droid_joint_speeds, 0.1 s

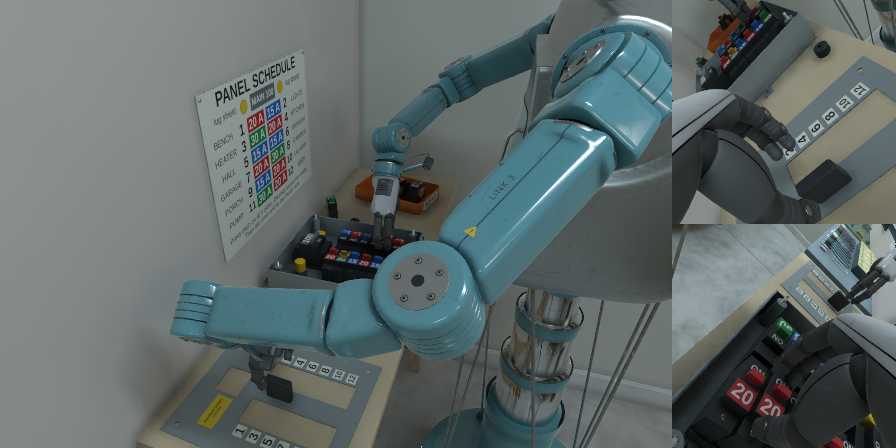R joints 60 34 -92 100 80 -43 -31, 351 -37 75, -3 0 -100, -2 100 0, 37, tips 15 20 124, 23 72 125, 6 72 125. L joints 40 49 -45 61 100 -79 -98, 429 367 63, 0 0 -100, 4 100 0, 52, tips 15 -13 124, 24 -80 126, 6 -80 126. Torso joints 450. Base. Camera 137 806 631, 32 -80 -51, -94 -35 -3

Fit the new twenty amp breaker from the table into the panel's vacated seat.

[-0.06, -0.04, -0.01, -0.11, 0.01, 0.04, -0.08, 0.77, 0.000, 0.000, 0.000, 0.000, 0.000, 0.000, 0.000, 0.000, 0.000, 0.01, -0.01, 0.00, -0.03, 0.00, -0.01, -0.01, 0.46, 0.000, 0.000, 0.000, 0.000, 0.000, 0.000, 0.000, 0.000, 0.000, 0.000, 0.000, 0.000, 0.00]
